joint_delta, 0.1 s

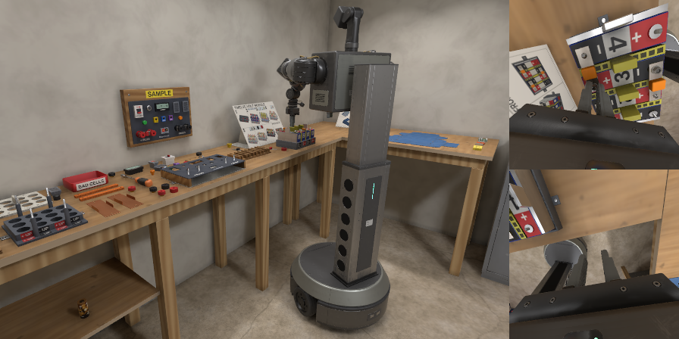R joints 106 38 -118 109 -69 6 -44, 501 -290 1033, 0 0 -100, 38 -92 0, 27. L joints 95 -18 -127 49 -62 28 -115, 592 -44 977, 0 0 -100, -99 13 0, 9. Torso joints 839. Base. Camera -1140 1154 1321, 84 -44 -30, -46 -89 0

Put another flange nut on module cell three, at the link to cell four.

R500500500501500500500500 L501502503506500496503515 B500500500
